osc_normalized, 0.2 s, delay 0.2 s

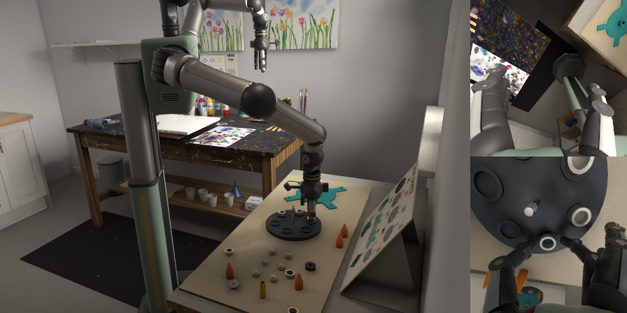R 528 -299 846, 0 4 -100, 13 99 3, 37, tips 0 -29 145, 23 91 138, 0 26 147, -23 90 139. L 426 387 1311, 0 0 -100, 0 -100 0, 126, tips 0 76 145, 23 -74 147, 0 -74 147, -23 -74 147. Base. Camera 267 -1434 1491, 0 94 -33, 100 -2 -5

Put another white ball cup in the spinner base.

[-0.082, -0.045, 0.198, 0.002, -0.001, 0.102, 0.39, 0.000, 0.000, 0.000, 0.000, 0.004, -0.006, 0.000, 0.000, 0.000, 0.000, 0.012, -0.007, 0.000, 0.000, 0.000, 0.000, 0.000, 0.000, -1.00, 0.000, 0.000, 0.000, 0.000, 0.000, 0.000, 0.000, 0.000, 0.000, 0.000, 0.000, 0.000, 0.000, 0.000, 0.000]
